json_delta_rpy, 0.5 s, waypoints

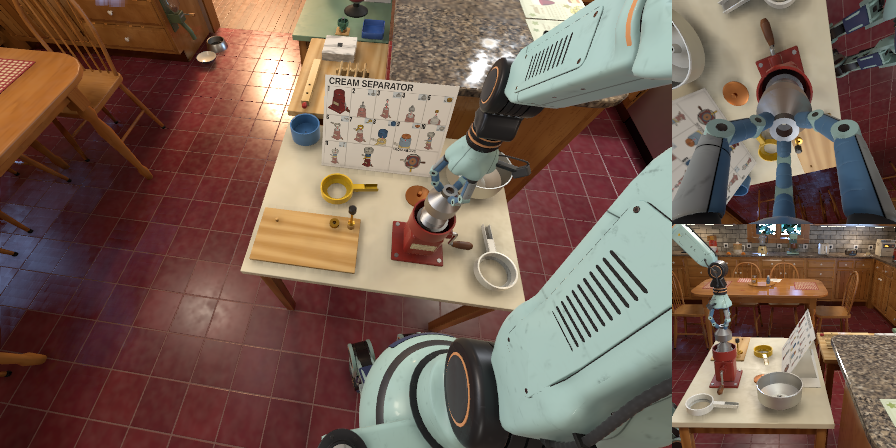R 351 -111 292, 0 1 -100, -40 91 1, 27, tips 0 -21 146, 19 11 146, -18 11 146. Base. Camera 37 200 795, 47 -7 -88, -15 -99 0

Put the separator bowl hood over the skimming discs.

{"arm": {"position": {"x": -0.6, "y": 0.6, "z": -9.0}, "rotation": {"roll": -0.3, "pitch": -0.1, "yaw": 0.0}, "grip": 0.09, "thumb": {"thumb_x": 0.0, "thumb_y": 15.7, "thumb_z": -7.7}, "index": {"index_x": -19.8, "index_y": -12.0, "index_z": -11.8}, "middle": {"middle_x": 20.1, "middle_y": -11.8, "middle_z": -11.0}}, "base": {"forward": -0.1, "left": 0.1, "turn_left": 0.0}}
